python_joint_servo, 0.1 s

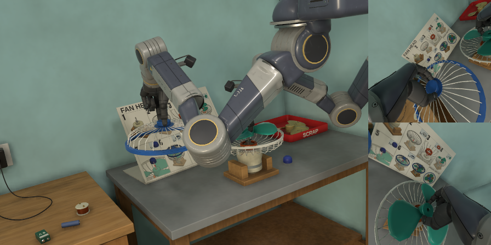R joints -34 42 -31 85 -17 -108 60, 444 112 179, 2 -5 -100, 99 -15 3, 22, tips 16 21 124, 15 70 125, 7 45 62, -10 43 56, -22 42 51. L joints 82 60 -53 99 73 -91 -19, 443 411 270, 0 0 -100, -94 34 0, 33, tips 16 -22 124, 24 -71 126, 6 -71 125, -10 -43 56, -22 -42 51. Torso joints 595. Base. Camera -560 848 541, 86 -43 -25, -47 -87 -12
right.servo_j([-0.585, 0.726, -0.533, 1.475, -0.305, -1.877, 1.048])
right.gripper.move(0.022)
right.move_thumb(0.016, 0.021, 0.124)
right.move_index(0.015, 0.070, 0.125)
right.move_middle(0.007, 0.045, 0.062)
right.move_ring(-0.010, 0.043, 0.056)
right.move_little(-0.022, 0.042, 0.051)
left.servo_j([1.426, 1.047, -0.930, 1.723, 1.267, -1.589, -0.327])
left.gripper.move(0.033)
left.move_thumb(0.016, -0.022, 0.124)
left.move_index(0.024, -0.071, 0.126)
left.move_middle(0.006, -0.071, 0.125)
left.move_ring(-0.010, -0.043, 0.056)
left.move_little(-0.022, -0.042, 0.051)
torso.move(0.595)
base.move(0.000, 0.000, 0.000)

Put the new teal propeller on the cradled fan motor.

right.servo_j([-0.584, 0.715, -0.535, 1.470, -0.308, -1.863, 1.055])
right.gripper.move(0.007)
right.move_thumb(0.018, 0.047, 0.117)
right.move_index(0.019, 0.044, 0.117)
right.move_middle(0.007, 0.044, 0.063)
right.move_ring(-0.010, 0.044, 0.056)
left.servo_j([1.426, 1.048, -0.930, 1.723, 1.268, -1.590, -0.326])
left.gripper.move(0.019)
left.move_thumb(0.019, -0.060, 0.109)
left.move_index(0.021, -0.050, 0.119)
left.move_middle(0.007, -0.052, 0.117)
left.move_little(-0.021, -0.042, 0.051)
